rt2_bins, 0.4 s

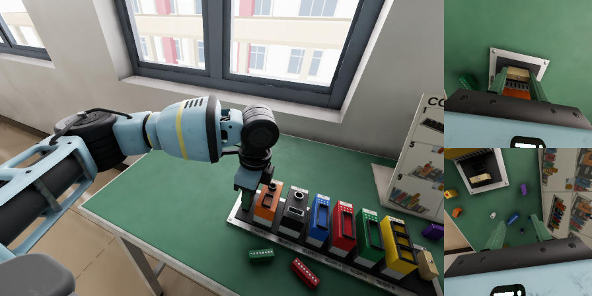R 610 -357 140, -1 0 -100, 100 0 -1, 53. L 535 106 45, 1 0 -100, 100 -2 1, 43. Base. Camera 219 37 439, 73 34 -60, 42 -91 0

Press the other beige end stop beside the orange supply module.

0 128 128 128 128 128 128 133 128 128 128 128 129 128 132 128 128 128
